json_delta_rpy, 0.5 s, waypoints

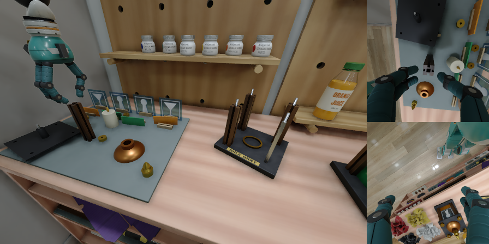R 270 -326 386, 0 0 -100, 0 100 0, 126, tips 0 -75 146, 12 74 147, -12 74 147. L 205 568 175, -4 -3 -100, 88 48 -5, 37, tips 0 27 146, 12 -27 147, -12 -27 147. Base. Head 45 32. Camera 172 63 319, 60 60 -53, 71 -71 0

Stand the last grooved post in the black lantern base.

{"left": {"position": {"x": -0.5, "y": 0.6, "z": -34.0}, "rotation": {"roll": 0.3, "pitch": -0.4, "yaw": -0.8}, "grip": 0.30, "thumb": {"thumb_x": 0.0, "thumb_y": 0.9, "thumb_z": -0.1}, "index": {"index_x": 0.0, "index_y": -0.1, "index_z": -0.1}, "middle": {"middle_x": 0.0, "middle_y": -0.1, "middle_z": -0.1}}, "base": {"forward": 0.0, "left": -0.1, "turn_left": 0.0}, "head": {"pan": -0.1, "tilt": 0.0}}
